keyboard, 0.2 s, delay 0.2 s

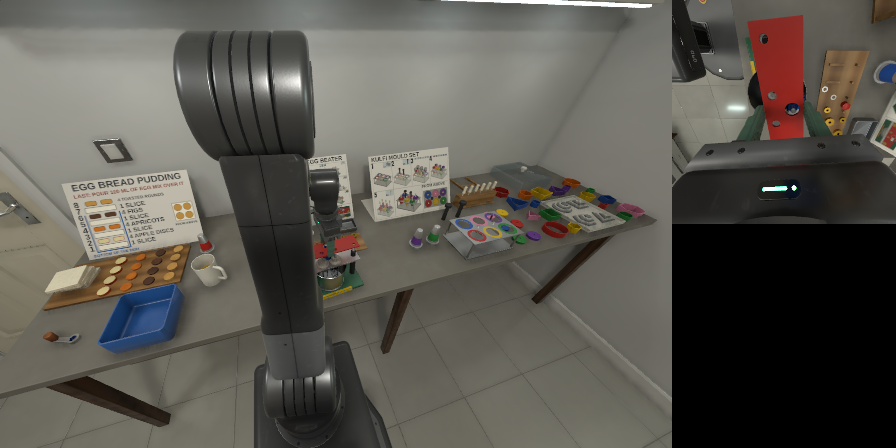R -29 514 499, 0 100 0, -37 0 93, 55. Base. Camera 685, 0 65 76, 100 0 0

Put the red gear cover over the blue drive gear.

> f1 x10
